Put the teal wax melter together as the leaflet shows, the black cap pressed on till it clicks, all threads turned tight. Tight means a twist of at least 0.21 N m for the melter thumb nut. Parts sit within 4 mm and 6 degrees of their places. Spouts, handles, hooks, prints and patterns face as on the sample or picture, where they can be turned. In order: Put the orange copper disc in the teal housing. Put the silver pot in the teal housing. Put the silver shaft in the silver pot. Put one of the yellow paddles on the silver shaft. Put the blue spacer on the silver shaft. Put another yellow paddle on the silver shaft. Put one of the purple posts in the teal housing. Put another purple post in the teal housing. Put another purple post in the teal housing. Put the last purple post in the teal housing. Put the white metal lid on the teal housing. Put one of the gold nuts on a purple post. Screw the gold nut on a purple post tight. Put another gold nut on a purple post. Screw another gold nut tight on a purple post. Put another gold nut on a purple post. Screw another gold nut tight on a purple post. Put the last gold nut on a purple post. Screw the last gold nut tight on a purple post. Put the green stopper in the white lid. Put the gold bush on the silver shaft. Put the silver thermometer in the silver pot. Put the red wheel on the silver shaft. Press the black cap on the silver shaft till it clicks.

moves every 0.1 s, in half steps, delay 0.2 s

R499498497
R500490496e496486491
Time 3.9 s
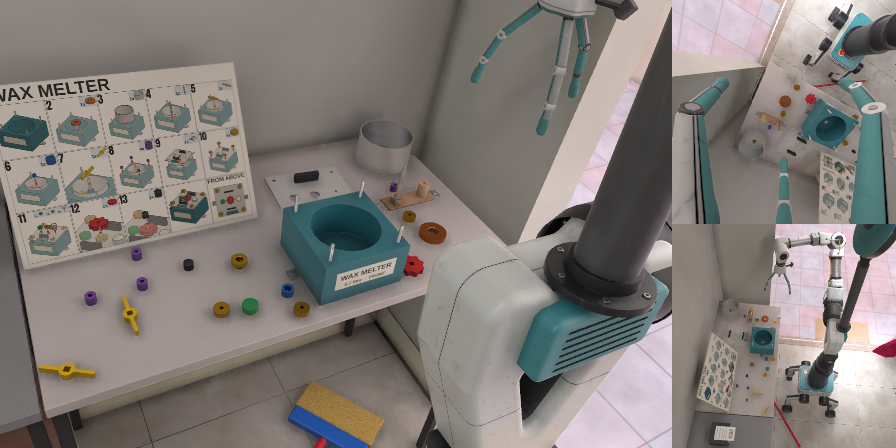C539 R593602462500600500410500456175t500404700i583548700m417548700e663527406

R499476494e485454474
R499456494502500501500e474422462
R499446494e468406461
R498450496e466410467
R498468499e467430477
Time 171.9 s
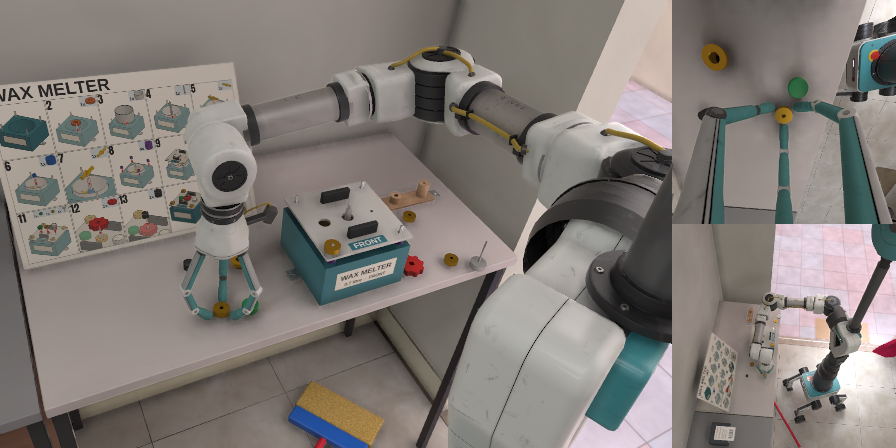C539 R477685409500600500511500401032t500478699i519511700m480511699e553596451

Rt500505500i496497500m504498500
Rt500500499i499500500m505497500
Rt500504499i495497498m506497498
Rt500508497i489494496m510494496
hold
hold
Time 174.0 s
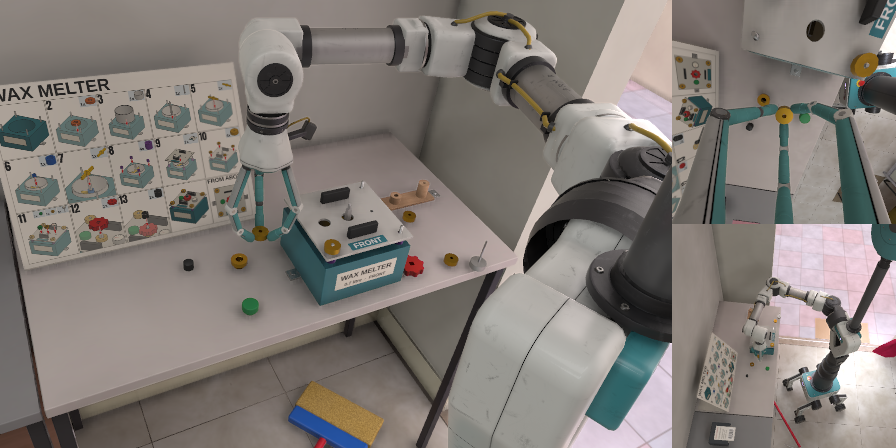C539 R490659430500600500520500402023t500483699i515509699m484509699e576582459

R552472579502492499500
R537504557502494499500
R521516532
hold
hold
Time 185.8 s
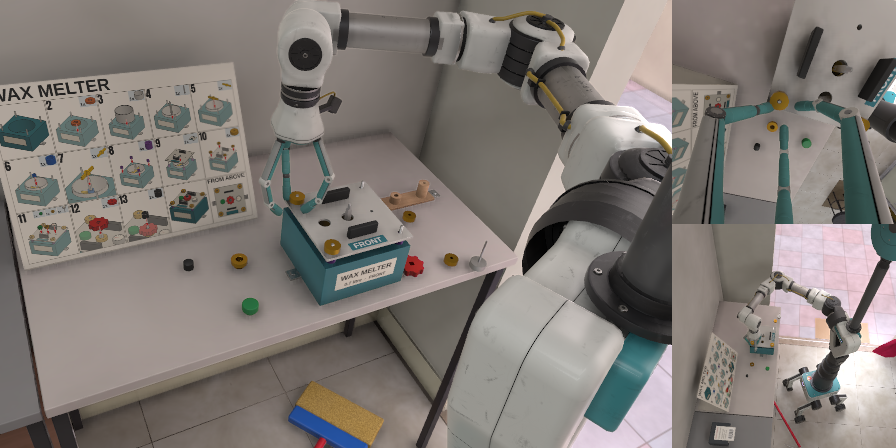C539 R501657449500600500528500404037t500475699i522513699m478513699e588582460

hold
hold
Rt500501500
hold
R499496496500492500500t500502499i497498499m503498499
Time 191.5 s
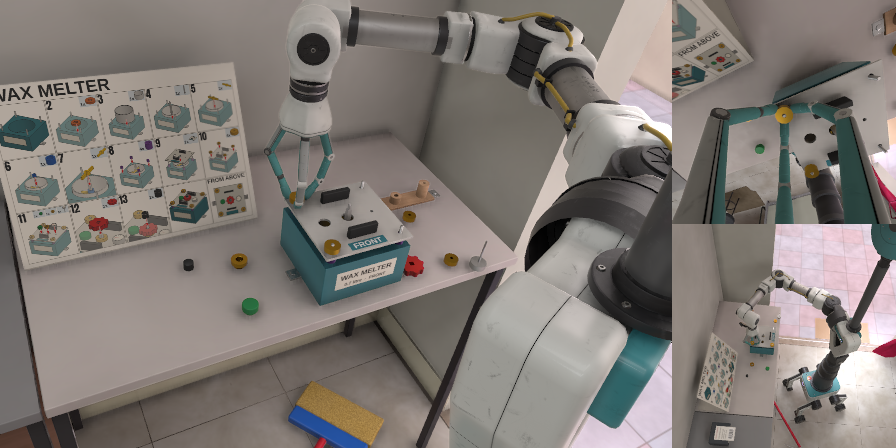C539 R503657453500600500588500452021t500483699i516508699m486509699e592582460

R500496497500558500500
R499496496502556499500
R499496496502546499500
R499496496500534500500
R500496497500526500500i475491491m517483492
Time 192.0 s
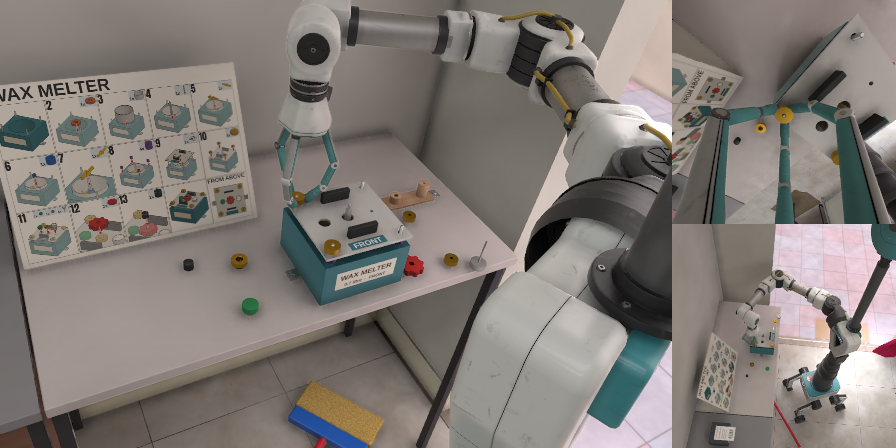C539 R503657453500600500560500420021t500483699i516508699m486509699e592582460

R500498497500494500500
hold
hold
hold
hold
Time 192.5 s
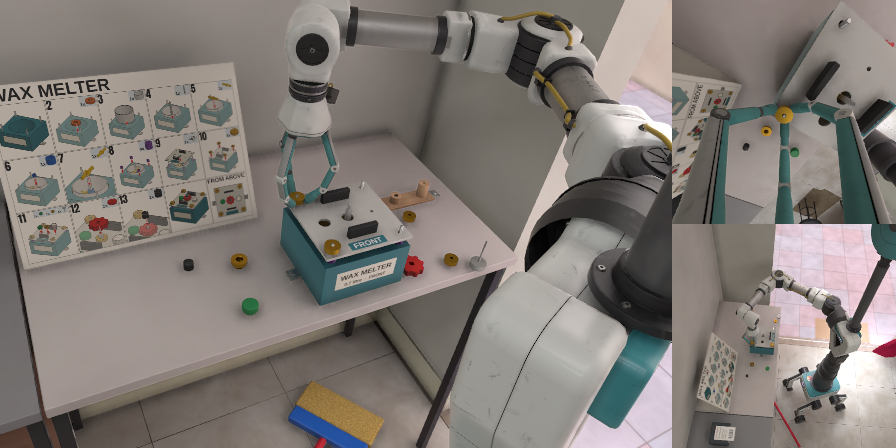C539 R503658453500600500551500414021t500483699i516508699m486509699e591582460

R499496496500508500500t500521493i471488488m523480488
R499494496500516500500t500534486i457479477m538472478
R499494496500520500500t500539482i451476471m543469472
R499494496501520502500
R499494496501518502500i450477471m542468472
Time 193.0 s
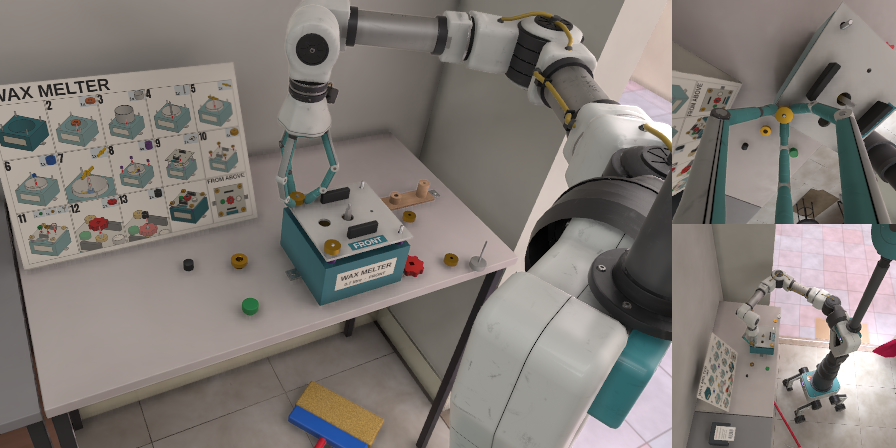C539 R503657453500600500550500413021t500483699i515508699m486509699e591582460

R501494494500516500500
R501494494500514500500
R499494496500514500500
R501494494500514500500
R501494494500514500500
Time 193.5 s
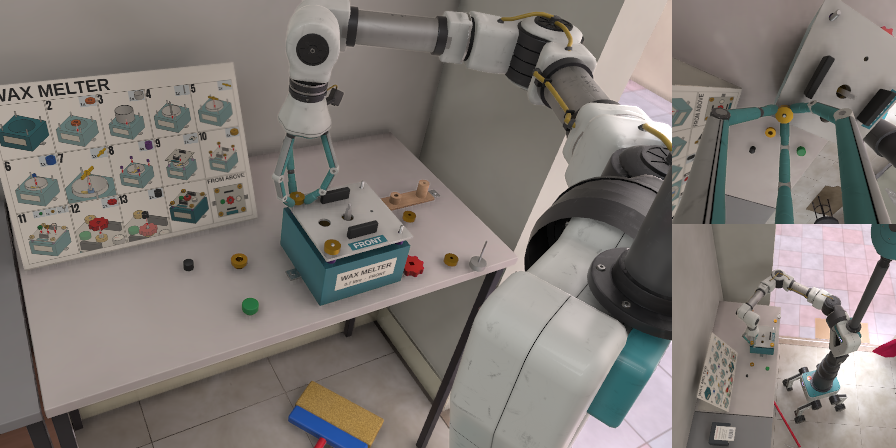C539 R503658453500600500539500408020t500484698i516508698m487509698e592582460

R499494496500514500500
R499494496500514500500
R501494494500514500500
R501494494500512500500t501538483i449478470m541466472
R501494494500512500500
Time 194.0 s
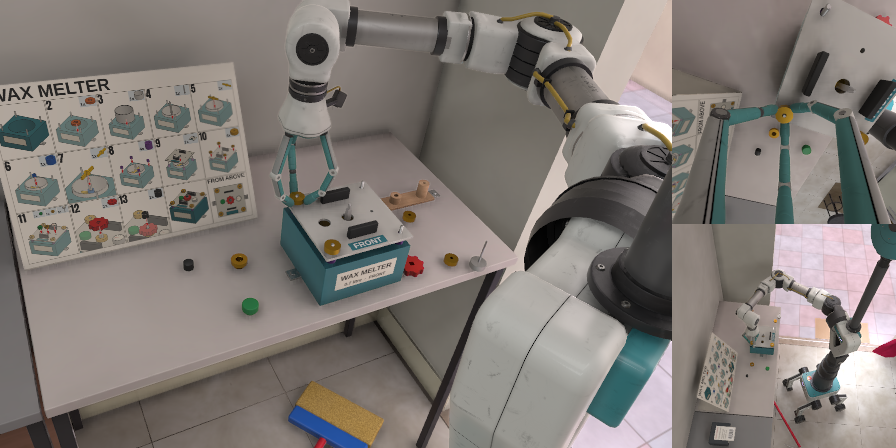C539 R503658453500600500530500405020t500484698i516507698m487509698e591582460

R501494494500514500500
R499494496500514500500
R499494496500514500500
R501494494500514500500
R501494494500514500500t501538483i448479470m540465472
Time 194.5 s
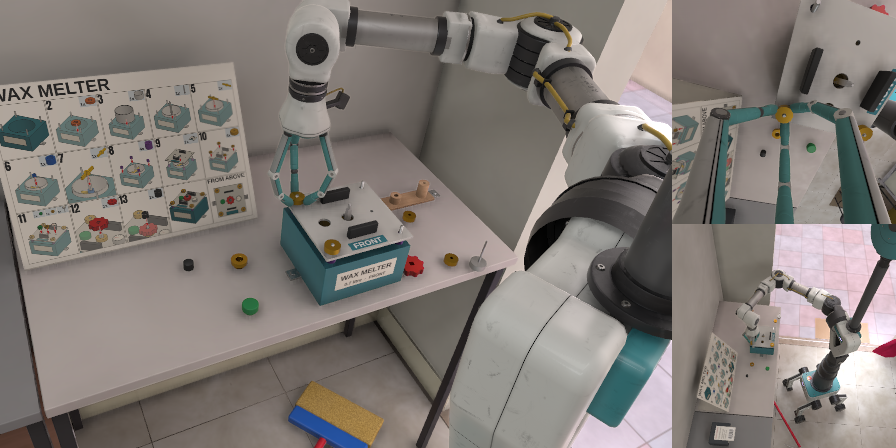C539 R503658453500600500522500402020t500484698i516507698m487509698e591582460

R501494494500514500500
R501494494500514500500
R499494496500514500500
R499494496500514500500
R501494494500514500500
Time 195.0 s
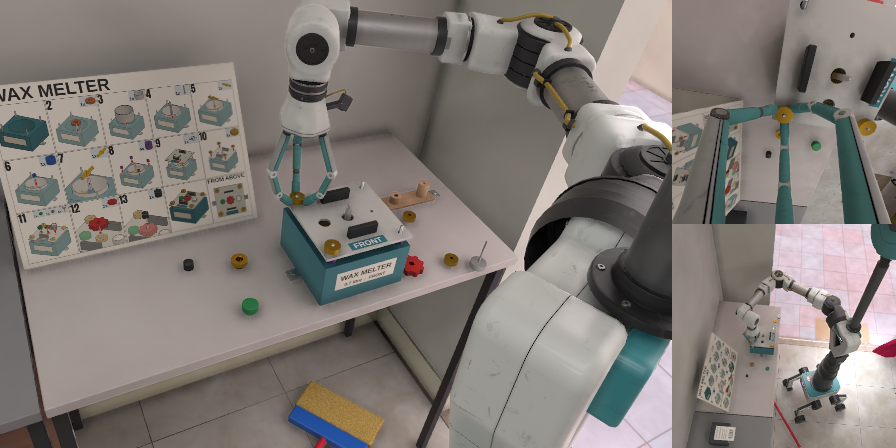C539 R503658453500600500514500401020t500483698i515507698m487509698e591583460

R501494494501514502500t501538483i448480470
R501494494501514502500
R501494494500514500500
R499494496500514500500
R499494496500514500500
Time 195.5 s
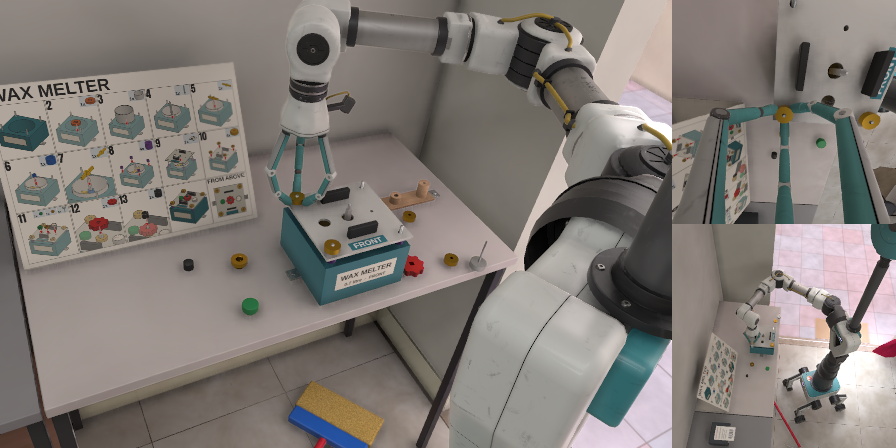C539 R503658453500600500504500400020t500483698i515507698m487509698e592583460

R501494494500514500500t501538483i447481470m540464471
R501494494500514500500t501538484
R499494496500514500500t501538484
R499494496500514500500t501538483
R499494496500514500500t501538483
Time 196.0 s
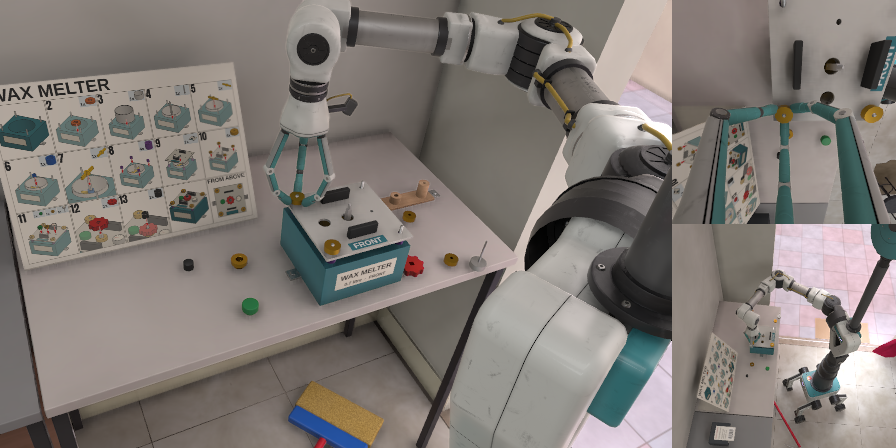C539 R503658453500600500496500400020t500483698i515507698m487509698e592583460

R501494494502516499500t501538484i447482470
R501494494502516499500t501538484e503494500
R501494494500514500500t501538484m539463472
R501494494500510500500t501538484m539463471
Rt501538484
